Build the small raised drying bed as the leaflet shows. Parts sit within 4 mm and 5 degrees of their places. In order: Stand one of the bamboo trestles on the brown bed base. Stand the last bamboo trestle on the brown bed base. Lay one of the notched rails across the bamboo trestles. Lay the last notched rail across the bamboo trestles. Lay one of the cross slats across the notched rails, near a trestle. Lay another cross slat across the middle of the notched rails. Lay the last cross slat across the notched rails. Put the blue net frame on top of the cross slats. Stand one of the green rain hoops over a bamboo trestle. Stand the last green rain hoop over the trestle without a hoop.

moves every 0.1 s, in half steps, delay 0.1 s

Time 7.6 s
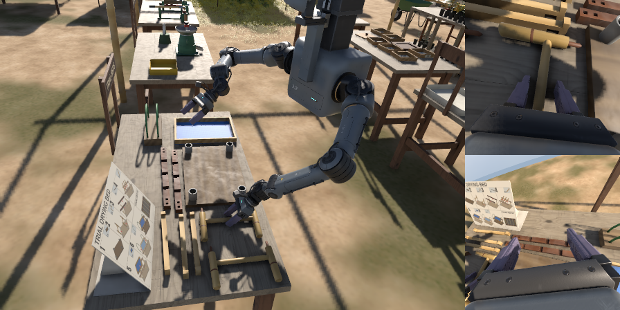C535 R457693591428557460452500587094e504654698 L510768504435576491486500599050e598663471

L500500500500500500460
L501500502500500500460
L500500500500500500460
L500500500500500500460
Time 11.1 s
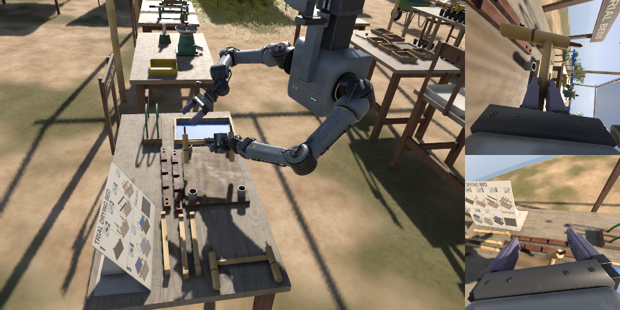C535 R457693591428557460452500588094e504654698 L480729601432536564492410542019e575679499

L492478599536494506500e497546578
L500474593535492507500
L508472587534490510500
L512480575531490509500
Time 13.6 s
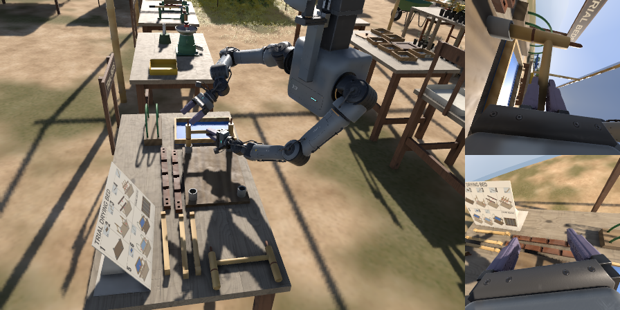C535 R457693591428557460452500587094e504654698 L480737633424500565500400499019e581700543

L500518500
hold
hold
hold
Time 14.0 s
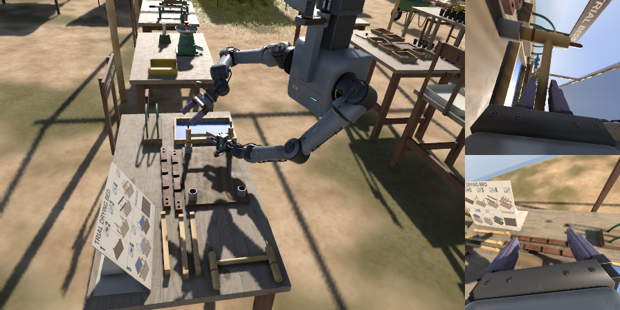C535 R457693591428557460452500587094e504654698 L480740633424499565500400499035e582700545

hold
L502502499
L517500486
L535500470
L548502453497500500500
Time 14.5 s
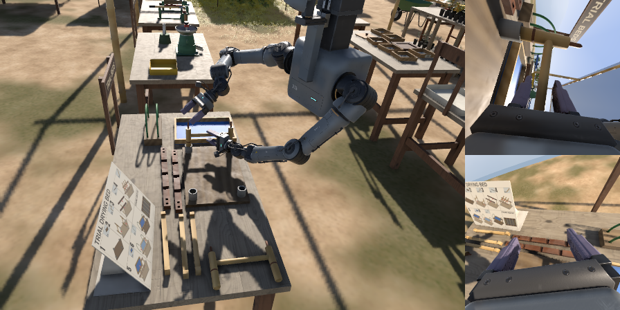C535 R457693592428557460452500587094e504654698 L482740633424499565500400499042e583701542

L552500446497500500508
L543498437494498499500e523496415
L533498430488496497500
L523498415481496494500
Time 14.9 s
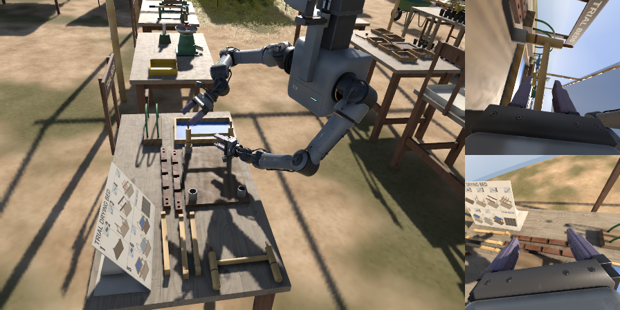C535 R457693591428557460451500587094e504654698 L492740621423502564499400502043e588703525

L519496403477494492500
L515496398474494491500
L513496397474494491500
L513494397474494491500
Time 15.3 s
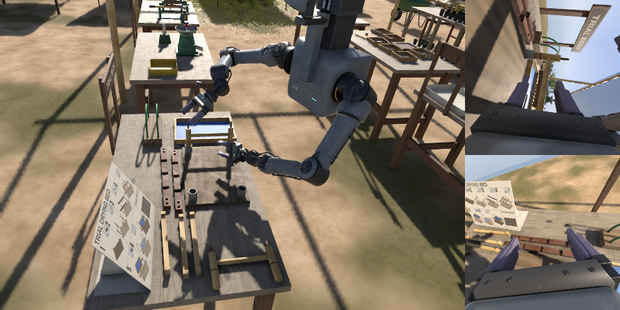C535 R457693591428557460451500587094e504654698 L497740600421518559493402519050e593696504

L514494396473492493500e521450423
L514496396471492491500
L514496396471492491500
L514496396473492490500
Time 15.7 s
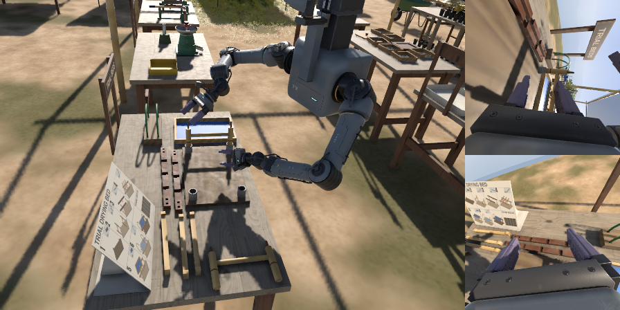C535 R457693591428557460451500587094e504654698 L500739577420534548485409539050e598686486

L516496395473494490500
L515494393471494491500e528446450
L513494395471492491500e527446456
L514494396471492491500e529450462
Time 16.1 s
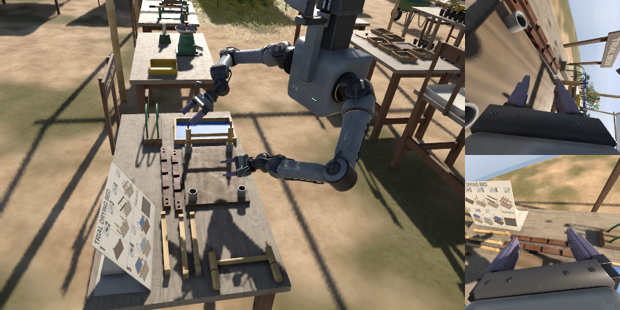C535 R457693591428557460452500587094e504654698 L504737553420549535476421556050e605674474

L516494395473492490500e532452465
L518494394473492490500e532454470
L516494392473492493500e531458475
L516494395474494491500
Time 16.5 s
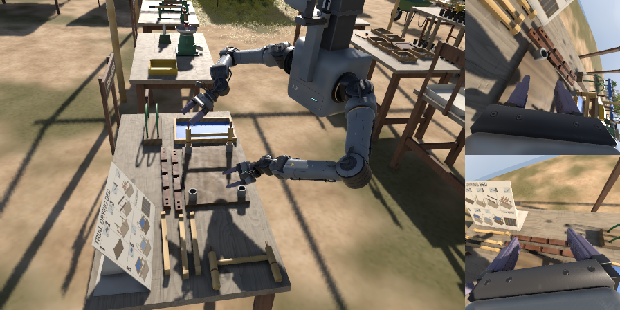C535 R457693591428557460451500587094e504654698 L507736529422560518467436570050e612664466

L518496394473494490500
L519500393473496493500
L522506396474500494500
L523512398474504494500
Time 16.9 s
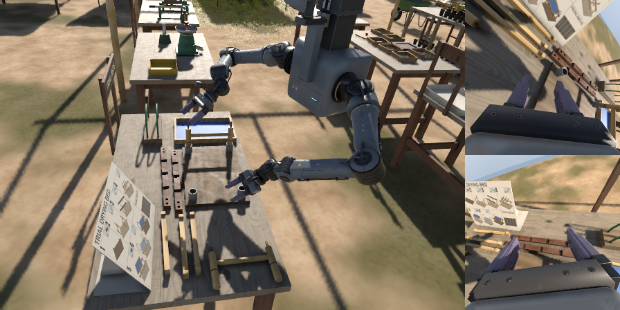C535 R457693591428557460452500587094e504654698 L512735503426567500460456581050e622655462

L524518399474506494500e529478492
L526526403475510496500e527482493
L528532406478514496500e526488496
L532538408477516495500
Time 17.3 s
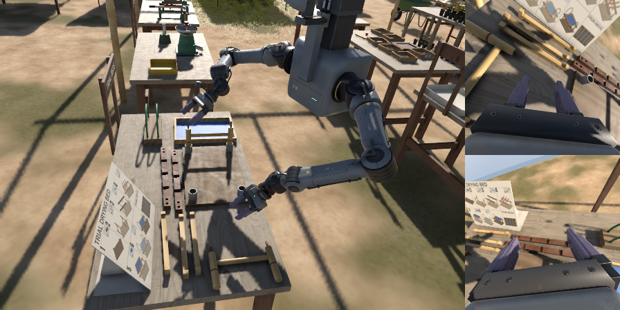C535 R457693591428557460452500587094e504654698 L517740481429569492465474590050e628651460

L531538409476516497500
L530540412476518497500
L529538417478518496500
L524530434483514497500
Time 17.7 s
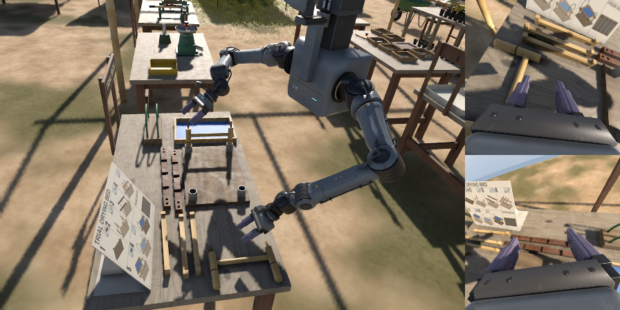C535 R457693591428557460452500587094e504654698 L524748463429570489475490596050e631651460

L515522452489508498500
L507512475494504499500
L503504493
hold
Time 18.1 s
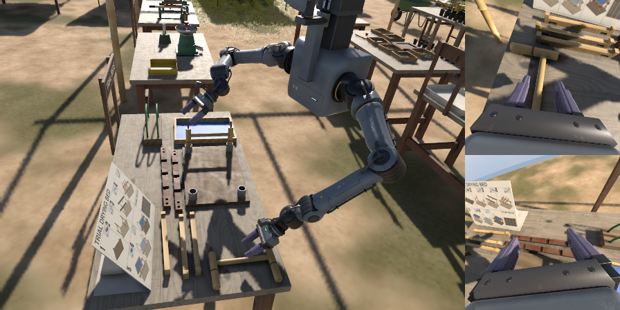C535 R457693591428557460452500587094e504654698 L527753452429570488483499598050e632652460

hold
L492516499
L485534496
L482540498498500501500
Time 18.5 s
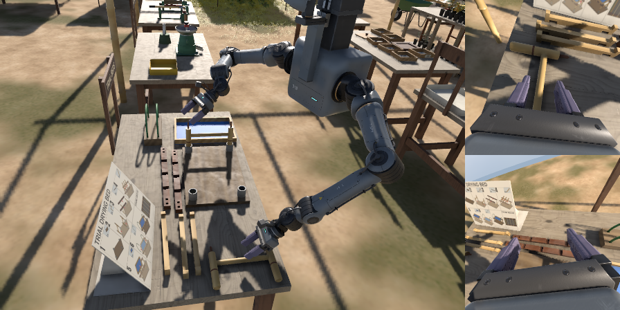C535 R457693591428557460452500587094e504654698 L526755452429570488483499598050e631653461

L486540498
L490536497
L496530498
L497526500e482512506
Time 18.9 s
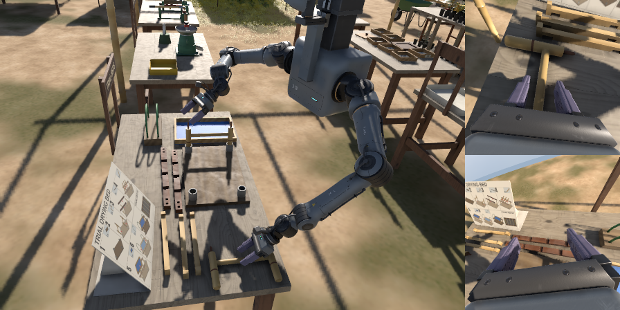C535 R457693591428557460452500587094e504654698 L523764451429569488483500598050e625659463

L501526502
L500516500
hold
hold
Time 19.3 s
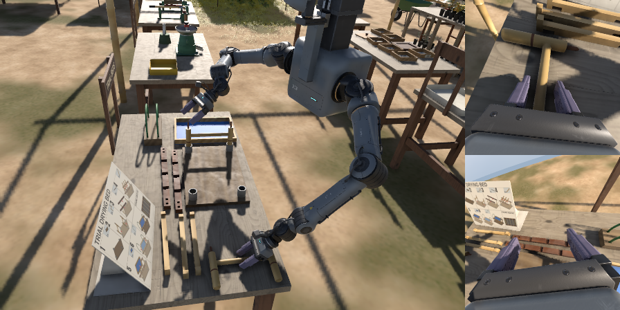C535 R457693591428557460452500587094e504654698 L523768451429569487483500598050e622662464

L500500500500500500460
L500500500500500500460
L500500500500500500460
hold
L500500500500500500462
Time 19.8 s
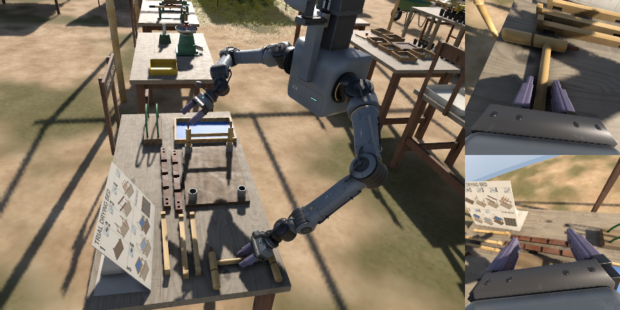C535 R457693591428557460452500587094e504654698 L523768451429569487483500598031e622662464

hold
hold
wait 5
L500480500
L500458500
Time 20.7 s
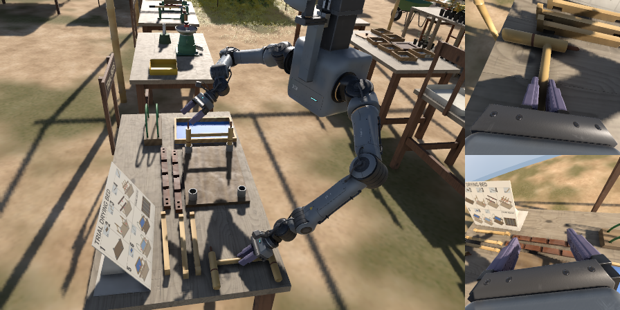C535 R457693591428557460452500587094e504654698 L524768451429569487483500598019e622662464

L491440494503500498500
L478432494509502496500
L456432487518504494500
L436440482529506492500
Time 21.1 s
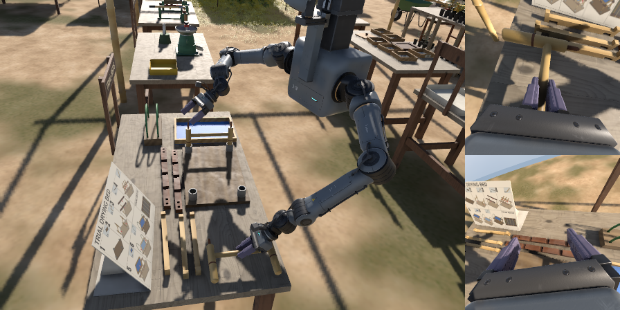C535 R457693591428557460452500587094e504654698 L520755450430571492483495598019e625655461

L431448493533506491500
L439454511533506494500
L456464534533504498500
L467468553536500502500
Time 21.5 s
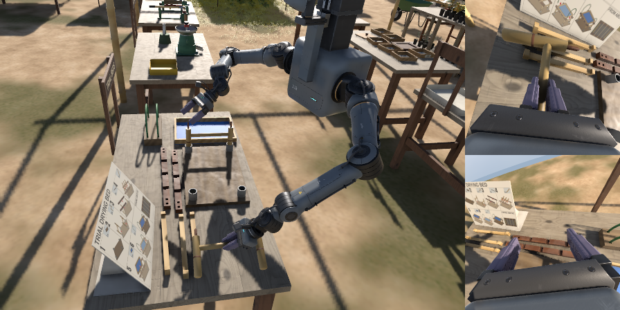C535 R457693591428557460452500587094e504654698 L506743451434574513487472595019e615651462

L476472569535498504500
L483476579533498506500
L489478584535498507500e510510500
L491478587535496507500
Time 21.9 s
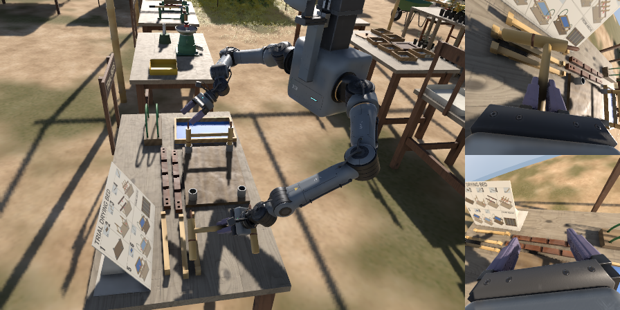C535 R457693591428557460452500587094e504654698 L501738467432566531487447584019e613652462

L492480589535496507500
L492480589536496509500
L492480589534496510500
L493478586533496508500
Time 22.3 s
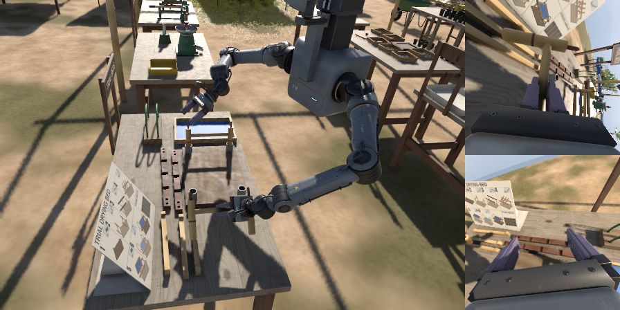C535 R457693591428557460452500587094e504654698 L500733486427552545488426566019e616656463

L493478586533496508500
L493478586536496509500
L493480586536496509500
L493478586533496508500
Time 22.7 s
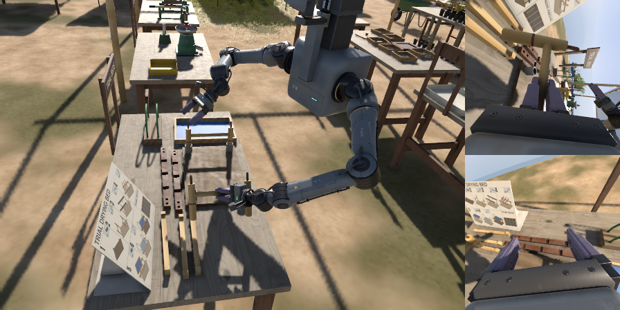C535 R457693591428557460452500587094e504654698 L498728506423534554491411544019e618664465

L493478586533496508500e494538519
L492478589535496507500
L493478586535496507500
L495480582533496508500
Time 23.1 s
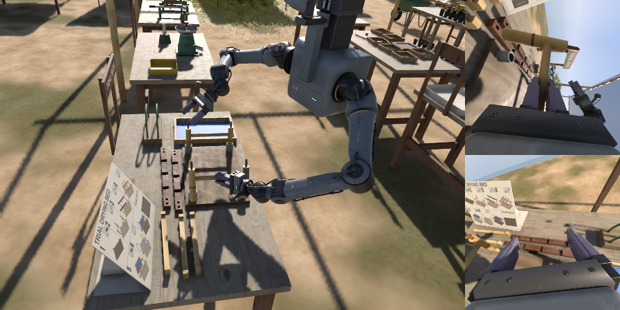C535 R457693591428557460452500587094e504654698 L496724525420515558496402519019e618672470

L496492570526496506500
L496504552519496506500
L498522528511498505500
L500532510
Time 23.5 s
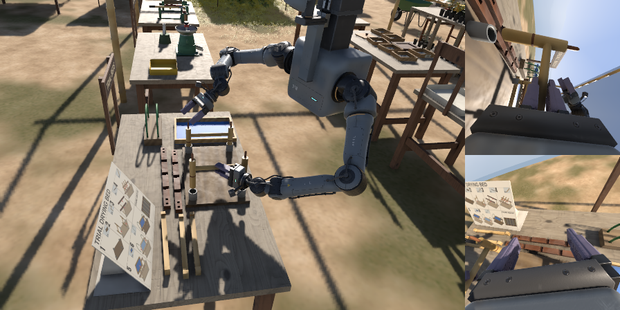C535 R457693591428557460452500587094e504654698 L496724539417500557500400501019e616684478

L500524500
hold
L500500500502500499500
hold
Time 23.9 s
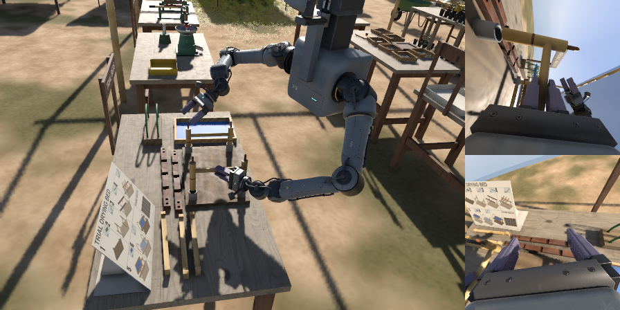C535 R457693591428557460452500587094e504654698 L496727539418500557500400501019e615686480

hold
L499508498
L498516497
L499518498
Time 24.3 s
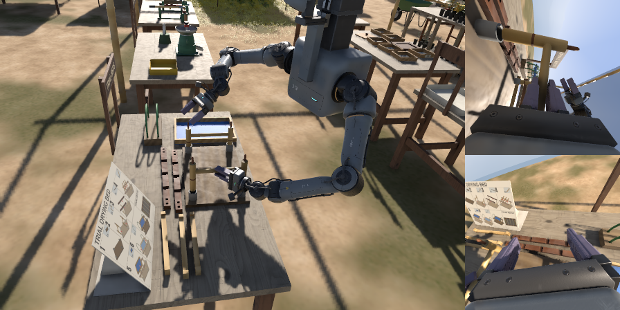C535 R457693591428557460452500587094e504654698 L495728539418500557500400500019e615686480

L500516500
L500516500
L500514500
L500508500
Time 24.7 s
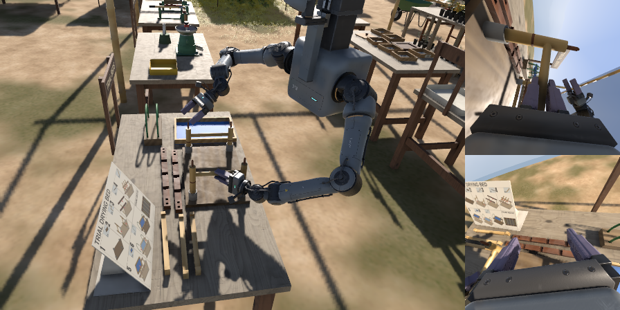C535 R457693591428557460452500587094e504654698 L495732539418500557500400500019e615688482

hold
hold
L500514500
L500530500
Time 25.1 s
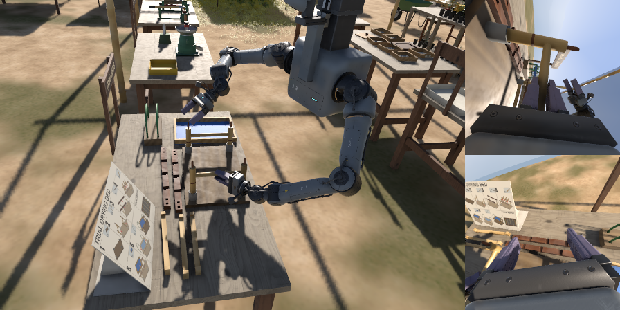C535 R457693591428557460452500587094e504654698 L495733539418500557500400500019e614688482

L500536500
L500532500500500500523
L499518498
hold
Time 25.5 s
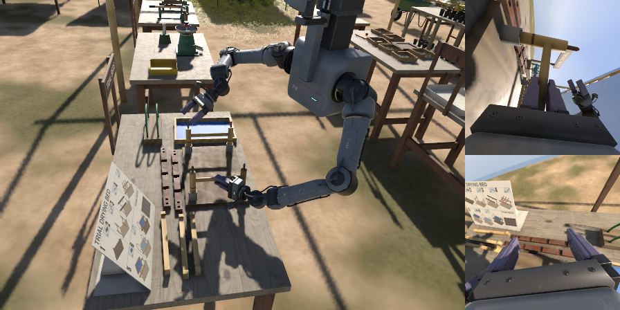C535 R457693591428557460452500587094e504654698 L496740539418500557500400500019e613691486

hold
hold
hold
L503500498
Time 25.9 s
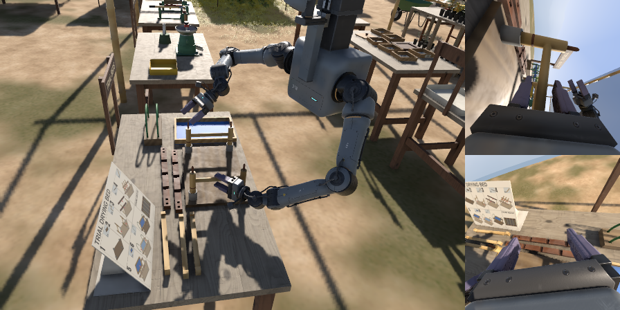C535 R457693591428557460452500587094e504654698 L495740539418500557500400500042e613692486

L520500486
L540500474
L554494462500500503500
L555484453501498504500e545478470
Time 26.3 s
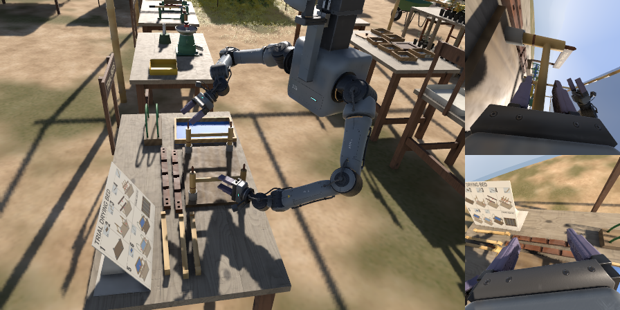C535 R457693591428557460452500587094e504654698 L501740535418500557500400500042e617690484

L539456452502494513500e541478475
R498498497501500502460 L519428452504490522500e537484483
R486490483505504504460 L502412454503486525500e530488486
R470482465510504507460 L492406454497484524500e523484484
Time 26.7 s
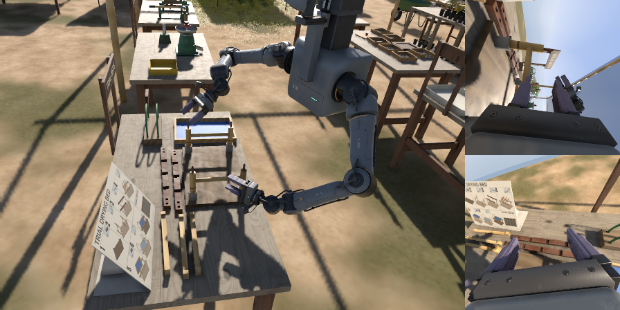C535 R456692590427557462452498588094e503655695 L508726523414487550514401499042e628685477

R458490449515496511500 L487416448486486515500e519464472
R458512444517488510467 L486434446474488504500
R470538455512476503500 L488456452468490493500
R483556473509466499500 L491474460468490486500
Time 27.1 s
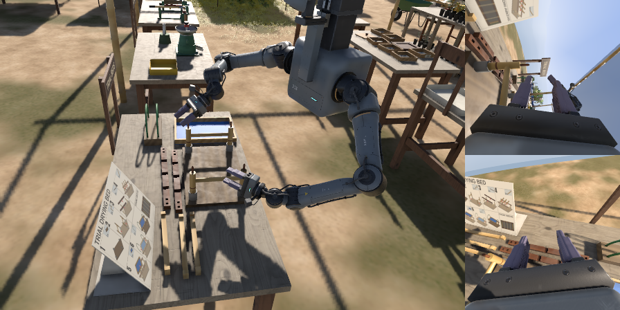C535 R448693579426557463447487584054e498658685 L506712513411489544519403515042e631678472

R489562488507464495500 L494484467468492486500
R493562490504462495500 L494488467468494483500
R496564491503462493500 L493490466468494483500
R499564491503462493500 L494492467468494483500
